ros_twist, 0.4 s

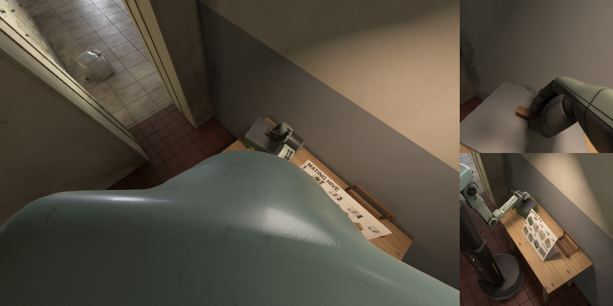R 598 -118 178, 11 32 -94, 93 -36 -2, 13, tips 20 41 149, 31 72 150, 8 73 150, -13 51 68. Base. Camera 89 14 966, 39 10 -91, 25 -97 0

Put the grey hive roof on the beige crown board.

twist: {linear: {x: 0.001, y: 0.000, z: -0.006}, angular: {x: 0.00, y: 0.00, z: 0.00}}
gripper: {position: 0.009}
thumb: {thumb_x: -0.005, thumb_y: -0.038, thumb_z: 0.010}
index: {index_x: 0.003, index_y: 0.015, index_z: 0.005}
middle: {middle_x: 0.001, middle_y: 0.013, middle_z: 0.007}
ring: {ring_x: 0.000, ring_y: 0.000, ring_z: 0.000}
cmd_vel: {linear: {x: 0.000, y: 0.000}, angular: {z: 0.000}}
